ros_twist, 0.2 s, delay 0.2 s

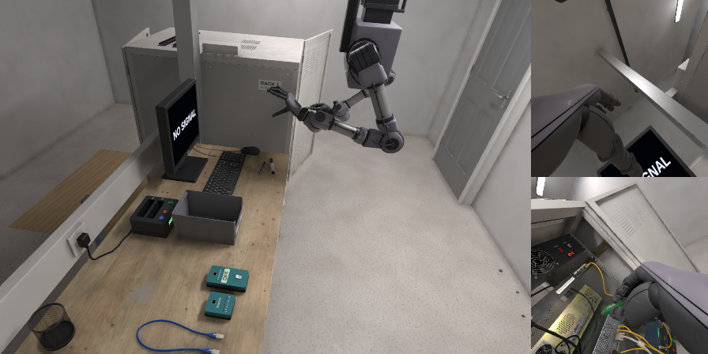R 193 -496 1017, 99 2 -17, 2 -100 1, 7, tips 15 36 124, 21 56 125, 5 59 126, -12 43 56, -28 40 51. L 388 132 1266, 96 -12 -25, -22 18 -96, 96, tips 15 12 123, 26 -105 124, 5 -106 125, -16 -106 122, -40 -102 103. Base. Camera 239 1483 1788, 10 -82 -57, -99 -16 6

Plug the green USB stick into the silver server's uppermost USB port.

right_twist: {linear: {x: 0.000, y: 0.000, z: 0.000}, angular: {x: 0.00, y: 0.00, z: 0.00}}
right_gripper: {position: 0.000}
right_thumb: {thumb_x: 0.000, thumb_y: 0.000, thumb_z: 0.000}
right_index: {index_x: 0.000, index_y: 0.000, index_z: 0.000}
right_middle: {middle_x: 0.000, middle_y: 0.000, middle_z: 0.000}
right_ring: {ring_x: 0.000, ring_y: 0.000, ring_z: 0.000}
right_little: {little_x: 0.000, little_y: 0.000, little_z: 0.000}
left_twist: {linear: {x: 0.000, y: 0.000, z: 0.000}, angular: {x: 0.00, y: 0.00, z: 0.00}}
left_gripper: {position: 0.096}
left_thumb: {thumb_x: 0.000, thumb_y: 0.000, thumb_z: 0.000}
left_index: {index_x: 0.000, index_y: 0.000, index_z: 0.000}
left_middle: {middle_x: 0.000, middle_y: 0.000, middle_z: 0.000}
left_ring: {ring_x: 0.000, ring_y: 0.000, ring_z: 0.000}
left_little: {little_x: 0.000, little_y: 0.000, little_z: 0.000}
cmd_vel: {linear: {x: -0.004, y: -0.096}, angular: {z: 0.00}}
